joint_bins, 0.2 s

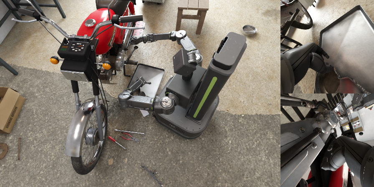R joints 80 49 -98 65 -144 -48 138, 703 -229 376, 93 28 22, -30 95 7, 14, tips 14 21 90, 14 58 92, 6 37 62, -9 34 55, -18 33 50. L joints 82 23 -116 105 40 -45 58, 456 -10 101, 0 10 -99, -67 74 7, 15, tips 12 -20 104, 13 -59 105, 5 -37 62, -9 -34 55, -18 -32 50. Torso joints 16. Base. Camera -116 663 1551, 32 -36 -88, -83 -56 -7

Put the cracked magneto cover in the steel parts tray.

128 128 128 128 128 128 128 43 128 128 128 128 128 128 128 128 128 128 128 128 128 128 128 122 160 127 147 104 134 144 56 128 128 128 128 128 128 128 128 128 128 128 128 128 128 128 128 128 128 128
